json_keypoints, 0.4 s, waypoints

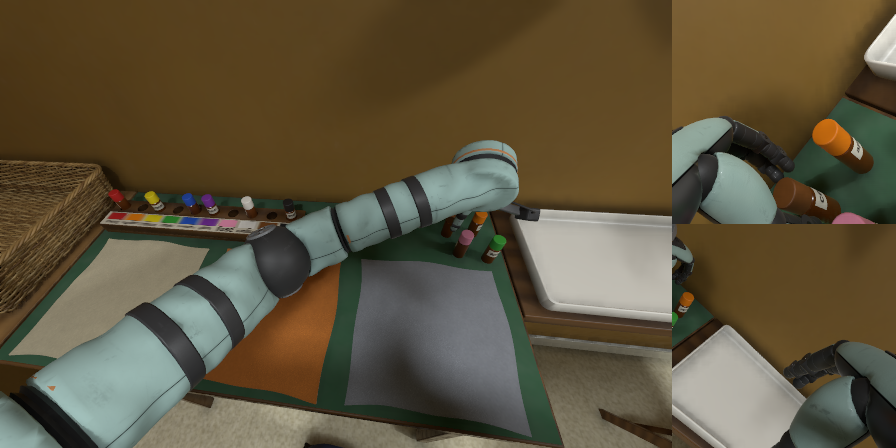R 423 -369 257, 0 0 -100, 100 0 0, 81, tips 13 -10 103, 18 89 104, 3 90 105. L 613 -124 58, 0 0 -100, -100 8 0, 41, tips 13 -13 105, 17 -66 106, 3 -66 106. Base. Head 12 34. Camera 216 15 468, 63 17 -76, 19 -98 -5
{"right": {"points": [422.8, -369.1, 377.3, 372.3, -368.8, 257.4, 472.9, -368.9, 257.2], "thumb": [12.6, -10.3, 103.3], "index": [17.8, 89.0, 104.3], "middle": [3.4, 89.6, 105.3]}, "left": {"points": [612.7, -123.6, 178.1, 583.0, -121.3, 58.0, 643.4, -125.8, 58.2], "thumb": [12.9, -13.0, 104.7], "index": [17.3, -66.1, 105.8], "middle": [3.3, -66.2, 105.6]}, "base": [0.0, 0.0, 0.000], "head": [0.202, 0.599]}

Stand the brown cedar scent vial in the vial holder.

{"right": {"points": [422.8, -369.1, 377.2, 372.4, -369.0, 257.3, 473.0, -369.0, 257.2]}, "left": {"points": [612.8, -124.6, 178.4, 590.1, -122.7, 58.3, 636.6, -126.2, 58.5], "thumb": [13.0, -19.8, 104.8], "index": [17.3, -56.6, 105.8], "middle": [3.3, -57.7, 105.6]}, "base": [0.2, -0.2, -0.001]}
